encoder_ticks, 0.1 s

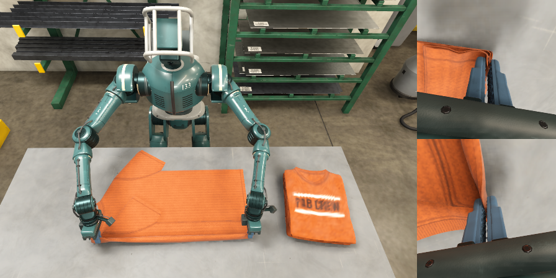R joints 75 30 -77 46 73 -69 -75, 675 -304 836, 29 1 -96, 96 2 29, 4. L joints 76 33 -78 47 74 -69 -75, 668 329 836, 28 0 -96, 96 1 28, 6. Torso joints 355. Base. Camera 1049 108 1974, -62 4 -79, 3 100 3
2906,2387,1172,2572,2877,1267,1198,4,2909,2418,1161,2580,2892,1263,1197,6,355,0,0,2048

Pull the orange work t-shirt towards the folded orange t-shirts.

2895,2393,1173,2585,2864,1295,1208,0,2901,2421,1159,2590,2878,1286,1208,7,355,0,0,2048
